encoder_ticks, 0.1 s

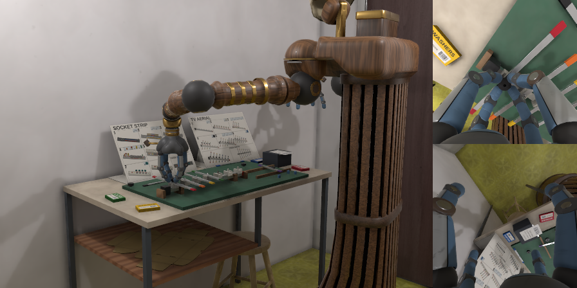R joints 102 116 -95 106 114 -79 -89, 450 -677 318, 0 0 -100, 0 100 0, 195, tips 0 -110 179, 109 0 179, 0 109 179, -109 0 179. L joints 69 89 -102 114 84 -79 -155, 596 384 90, 0 0 -100, 94 -34 0, 22, tips 0 20 179, 21 0 180, 0 -22 179, -21 1 179. Torso joints 343. Base. Camera -612 1918 573, 53 -83 -17, -84 -54 0
3207,3368,972,3254,3348,1149,1032,195,0,-110,179,109,0,179,0,109,179,-109,0,179,2832,3064,884,3342,3005,1151,290,22,0,20,179,21,0,180,0,-22,179,-21,1,179,343,0,0,2048

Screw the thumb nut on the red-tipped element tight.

3207,3368,972,3254,3348,1149,1032,195,0,-110,179,109,0,179,0,109,179,-109,0,179,2830,3068,882,3340,3009,1154,192,24,0,21,179,22,0,180,1,-24,179,-22,0,179,343,0,0,2048
